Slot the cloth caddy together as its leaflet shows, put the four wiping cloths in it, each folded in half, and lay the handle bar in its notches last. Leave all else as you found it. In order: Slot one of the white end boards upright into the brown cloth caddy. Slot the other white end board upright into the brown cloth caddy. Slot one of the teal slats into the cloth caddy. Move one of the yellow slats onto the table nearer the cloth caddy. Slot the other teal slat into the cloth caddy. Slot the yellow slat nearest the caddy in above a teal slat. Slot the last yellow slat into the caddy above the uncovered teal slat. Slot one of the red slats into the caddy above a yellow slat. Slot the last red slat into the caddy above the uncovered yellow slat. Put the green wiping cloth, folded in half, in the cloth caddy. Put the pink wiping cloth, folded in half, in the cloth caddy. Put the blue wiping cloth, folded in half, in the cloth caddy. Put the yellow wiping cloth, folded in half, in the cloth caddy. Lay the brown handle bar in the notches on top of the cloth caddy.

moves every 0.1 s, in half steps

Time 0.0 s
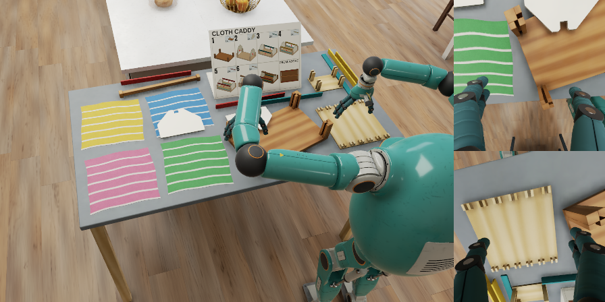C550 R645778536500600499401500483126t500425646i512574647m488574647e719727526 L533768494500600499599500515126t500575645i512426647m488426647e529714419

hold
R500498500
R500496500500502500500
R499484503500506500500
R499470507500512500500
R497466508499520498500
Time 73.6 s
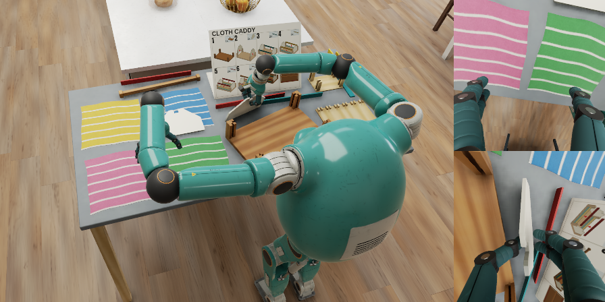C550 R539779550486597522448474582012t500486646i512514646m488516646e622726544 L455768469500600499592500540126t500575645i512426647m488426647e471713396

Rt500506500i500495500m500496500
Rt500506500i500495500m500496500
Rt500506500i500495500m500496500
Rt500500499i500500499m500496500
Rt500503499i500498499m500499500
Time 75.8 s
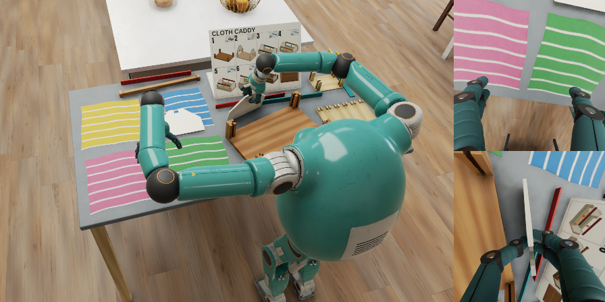C550 R539778550486597522448474582000t500493645i512510647m488511646e622726544 L455768469500600500592500540126t500575645i512426647m488426647e471713396

R499478498
R502472499
R506468499497496497500e503476501
R513462499493490494500
R518456497492488492500
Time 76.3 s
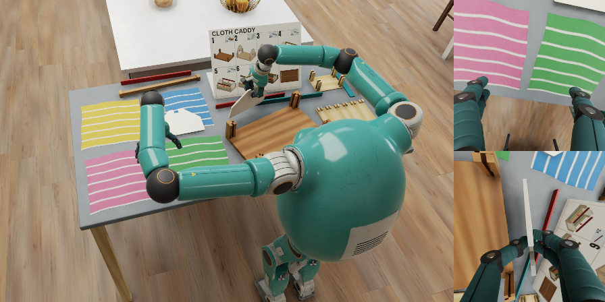C550 R540770550488597519445477580000t500493645i512510647m488511646e622720544 L455768469500600500592500540126t500575645i512426647m488426647e471713396

R521454498491486493500
R521452498490484491500
R523452497490484491500
R523452497490486491500
R521452498490486491500
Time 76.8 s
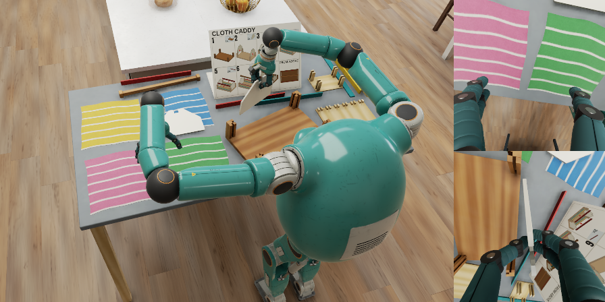C550 R547756549494600508432490572000t500493645i512510647m488511646e624714545 L455768469500600499592500540126t500575645i512426647m488426647e471714396

R521450498490484491500
R524454496492484491500e505462496
R526460495492482492500e512454497
R532472497493478494500e524460500
R539486499496474495500e534472507
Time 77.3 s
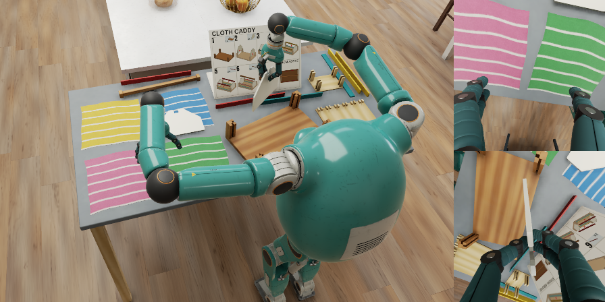C550 R555745548500600500419500558000t500493645i512510647m488511646e627704544 L455768469500600500592500540126t500575645i512426647m488426647e471714396

R543494499499472498500e542486510
R545500498500470500500
R547498497500470500500
R547502497499470498500
R547500497499468498500e546492506
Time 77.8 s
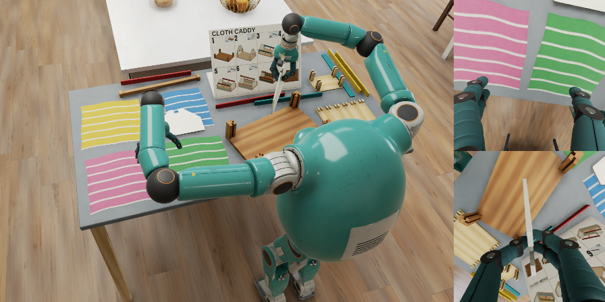C550 R567745547501600500405501533000t500493645i512510647m488511646e640703548 L455768469500600500592500540126t500575645i512426647m488426647e471713396

R547500497499468498500e549482503
R547500497500470500500t500520489i500481491m500484492e549488503
R547502497500470500500
R547500497499468498500
R545500498499468498500
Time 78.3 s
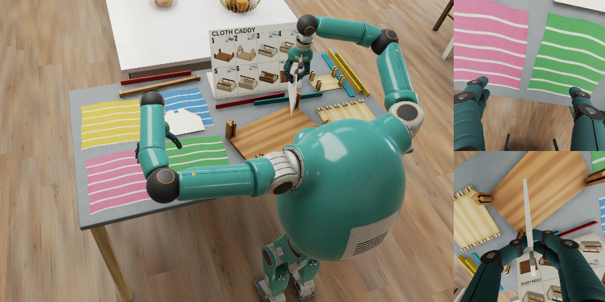C550 R579745547501600501400501506000t500493645i512510647m488511646e653702549 L455768469500600500592500540126t500575645i512426647m488426647e471713396

R545500498499470498500
R547500497500470500500
R547500497500468500500
R547500497499468498500
R545500498499470498500
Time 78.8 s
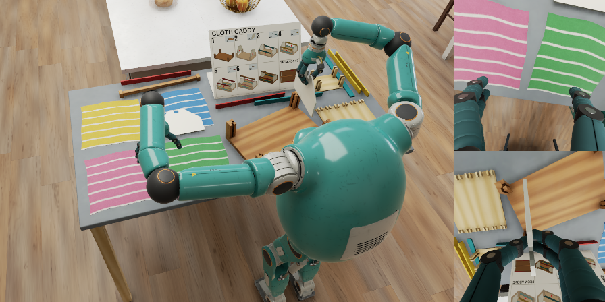C550 R593745547501600501404501473000t500493645i512510647m488511646e665704549 L455768469500600500592500540126t500575645i512426647m488426647e471713396

R545500498500470500500
R545502498500470500500
R540502498499472498500
R530506498499480498500
R519510498500488500500
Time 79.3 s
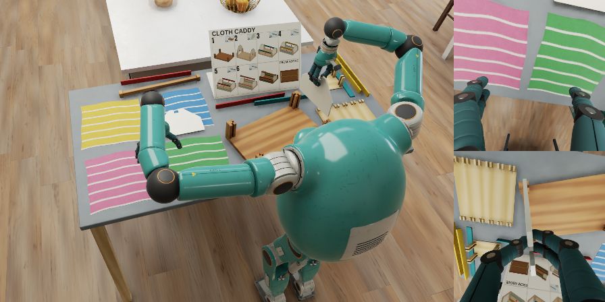C550 R604747546501600501413501451000t500493645i512510647m488511646e676705547 L455768469500600500592500540126t500575645i512426647m488426647e471713396

R509514500500494500500
R503516501
R500516500
R499512498
R498506501
